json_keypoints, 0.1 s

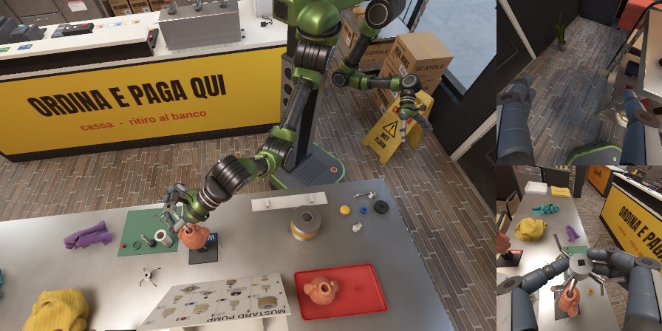R 168 -936 1214, -72 -54 -44, -68 69 25, 24, tips 0 -21 130, 12 18 130, -12 22 131. L 466 118 913, 76 -21 -61, -26 -97 1, 126, tips 0 75 145, 12 -74 146, -12 -74 146. Base. Camera 575 -914 1830, -47 32 -82, 65 75 -8
{"right": {"points": [254.0, -870.2, 1266.4, 182.8, -950.8, 1208.7, 153.1, -920.3, 1219.5], "thumb": [0.0, -21.0, 129.8], "index": [11.5, 18.3, 130.2], "middle": [-11.5, 21.8, 130.7]}, "left": {"points": [374.6, 142.6, 986.0, 447.4, 47.1, 913.1, 485.0, 188.3, 912.2], "thumb": [0.0, 75.1, 145.3], "index": [11.5, -73.8, 146.5], "middle": [-11.5, -73.8, 146.4]}, "base": [0.0, 0.0, 0.000]}

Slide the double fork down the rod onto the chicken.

{"right": {"points": [254.4, -869.5, 1267.2, 182.5, -949.3, 1209.7, 154.1, -920.1, 1220.1], "thumb": [0.0, -19.9, 129.7], "index": [11.5, 18.9, 130.8], "middle": [-11.5, 19.2, 129.6]}, "left": {"points": [374.7, 142.8, 986.0, 447.5, 47.3, 913.1, 485.1, 188.4, 912.1], "thumb": [0.0, 75.3, 145.2], "index": [11.5, -74.2, 146.4], "middle": [-11.5, -74.1, 146.3]}, "base": [0.0, 0.1, 0.000]}
